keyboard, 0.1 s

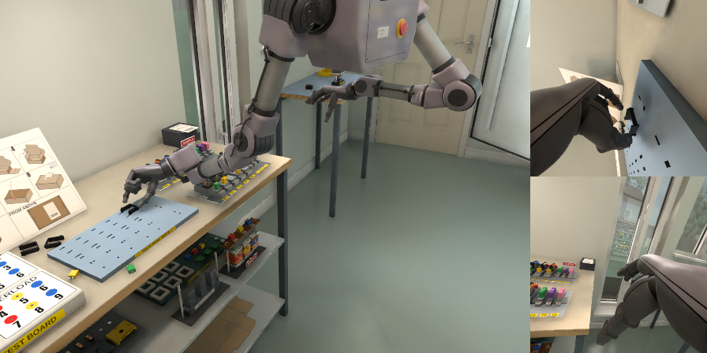R 190 444 1486, -59 81 5, -51 -42 75, 96, tips 15 -12 123, 26 105 124, 5 106 125, -16 106 122, -40 102 103. L -442 610 1102, -41 58 -71, 90 14 -41, 29, tips 15 -16 124, 23 -77 126, 5 -43 74, -11 -40 66, -27 -38 59. Base. Camera 655, -1 44 90, 100 3 0

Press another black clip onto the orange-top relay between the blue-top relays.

L> f4
